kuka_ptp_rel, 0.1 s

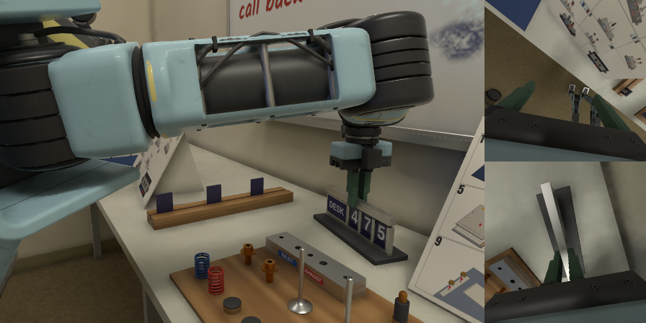R joints 134 49 -110 74 -80 81 -28, 607 -392 81, -1 0 -100, 78 -63 0, 12. L joints -4 130 52 98 122 -92 38, 491 323 294, 0 0 -100, 0 -100 0, 110. Torso joints 316. Base. Camera -89 -581 322, 80 55 -23, 56 -83 0

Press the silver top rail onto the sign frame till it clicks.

R: PTP_REL {A1 -0.30, A2 -0.07, A3 -0.02, A4 -0.11, A5 -0.07, A6 -0.26, A7 -0.03}
R: GRIP(0.0)
L: PTP_REL {A1 -0.08, A2 0.07, A3 0.00, A4 -0.11, A5 0.01, A6 0.02, A7 -0.05}
